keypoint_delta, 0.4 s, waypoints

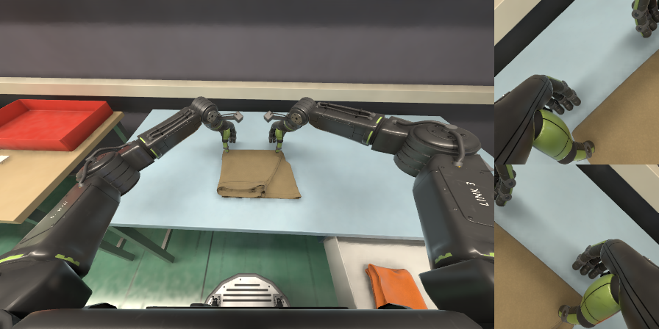R 117 474 525, -10 99 -13, -19 11 98, 56, tips 15 11 125, 21 82 125, 4 82 125, -12 83 122, -28 85 110. L -73 475 526, 8 99 -14, -26 -12 -96, 56, tips 15 -11 124, 21 -82 125, 4 -82 125, -12 -82 121, -28 -85 109. Base. Head 0 49. Camera 1376, 0 75 66, 100 0 0

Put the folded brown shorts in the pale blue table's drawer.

R500535499500500495499501504t500501500i500499500m500499500r500499500 L502536498499499495502500504t500499500i500501500m500500500r500501500l500500500 B500500500 E500500
